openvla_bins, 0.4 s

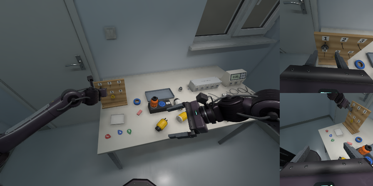R 130 120 435, -78 34 52, 12 -73 67, 110. L -261 -12 691, -15 -14 98, 98 -12 13, 54. Camera 700, 0 -71 -71

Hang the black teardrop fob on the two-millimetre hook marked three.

128 128 128 128 128 128 255 127 128 130 129 128 125 126
